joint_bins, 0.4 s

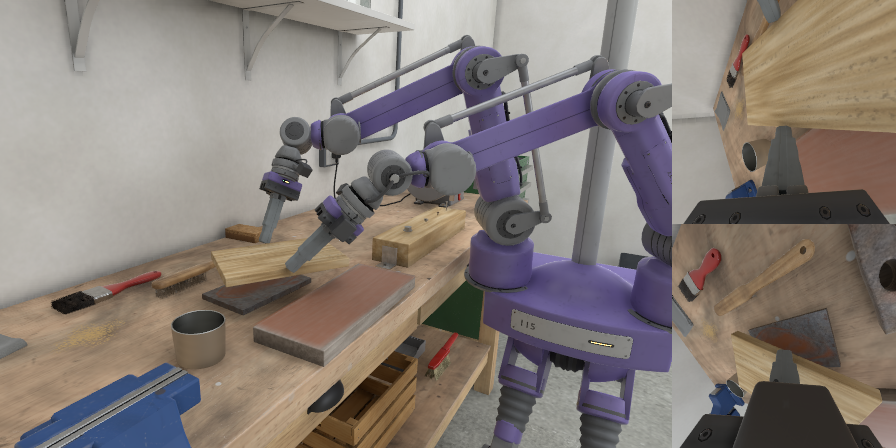R joints 57 14 111 32 72 56, 351 -575 100, 48 1 -88, -77 48 -42, 0. L joints -51 34 107 -1 41 100, 443 -424 100, 39 -58 -71, -63 40 -67, 0. Torso joints 291. Camera 1052 70 389, -81 -53 -26, -55 83 1

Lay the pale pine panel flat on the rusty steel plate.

133 173 123 137 154 81 0 107 146 135 55 137 229 2 128
